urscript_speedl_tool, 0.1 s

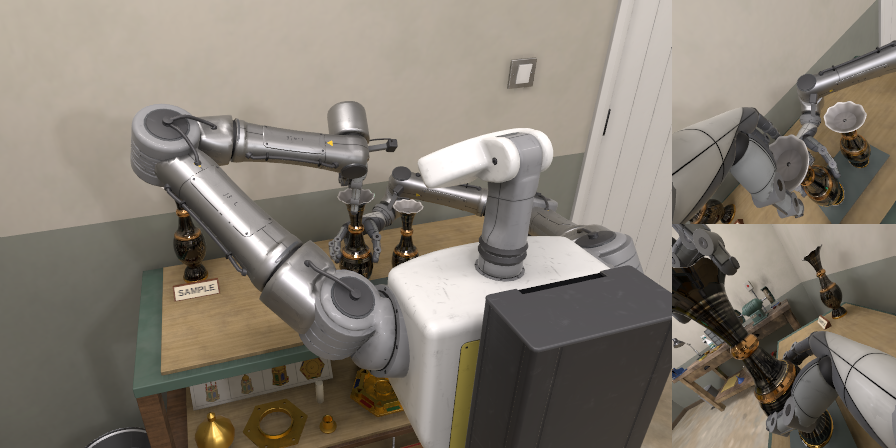R 33 671 1051, -7 37 -93, -100 0 7, 74, tips 11 5 134, 26 93 136, 7 98 135, -11 46 60. L 34 508 1045, 1 100 -1, -2 -1 -100, 63, tips 10 3 134, 16 -105 135, 7 -47 80, -11 -44 71. Base. Camera 1593, -1 48 88, 100 3 0

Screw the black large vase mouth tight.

speedl(in_tool([0.000, 0.000, 0.000, 0.00, 0.00, 0.00]), a=5) # right
rq_move(109) # right
set_thumb([0.000, 0.000, 0.000]) # right
set_index([0.000, 0.000, 0.000]) # right
set_middle([0.000, 0.000, 0.000]) # right
set_ring([0.000, 0.000, 0.000]) # right
speedl(in_tool([-0.003, -0.007, 0.004, -0.01, 0.01, -2.00]), a=5) # left
rq_move(116) # left
set_thumb([0.005, -0.031, 0.000]) # left
set_index([0.000, 0.035, 0.000]) # left
set_middle([0.000, 0.000, 0.000]) # left
set_ring([0.000, 0.000, 0.000]) # left
set_base([0.000, 0.000, 0.00])
